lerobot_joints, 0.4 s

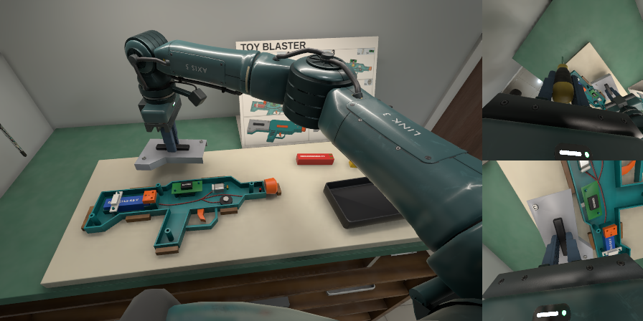R joints 91 3 -88 53 -90 93 -20, 569 -12 113, -1 0 -100, -93 36 1, 15. L joints 114 28 -98 47 104 -106 40, 586 277 300, 0 0 -100, 35 -94 0, 29. Torso joints 349. Base. Head -19 43. Camera 108 -27 462, 69 -24 -68, -33 -95 0
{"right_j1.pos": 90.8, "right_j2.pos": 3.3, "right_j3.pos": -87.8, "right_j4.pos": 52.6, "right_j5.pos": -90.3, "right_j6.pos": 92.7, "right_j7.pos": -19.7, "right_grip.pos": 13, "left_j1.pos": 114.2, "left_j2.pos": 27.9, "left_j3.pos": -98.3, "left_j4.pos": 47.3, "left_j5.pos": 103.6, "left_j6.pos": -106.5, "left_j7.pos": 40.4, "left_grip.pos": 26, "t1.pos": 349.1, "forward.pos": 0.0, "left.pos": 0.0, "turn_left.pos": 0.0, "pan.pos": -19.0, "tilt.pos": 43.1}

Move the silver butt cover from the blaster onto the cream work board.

{"right_j1.pos": 88.6, "right_j2.pos": 4.4, "right_j3.pos": -88.8, "right_j4.pos": 51.8, "right_j5.pos": -91.8, "right_j6.pos": 89.9, "right_j7.pos": -20.7, "right_grip.pos": 0, "left_j1.pos": 114.2, "left_j2.pos": 27.8, "left_j3.pos": -98.3, "left_j4.pos": 47.3, "left_j5.pos": 103.6, "left_j6.pos": -106.5, "left_j7.pos": 40.4, "left_grip.pos": 0, "t1.pos": 349.1, "forward.pos": -0.2, "left.pos": 0.1, "turn_left.pos": 0.0, "pan.pos": -19.0, "tilt.pos": 43.1}
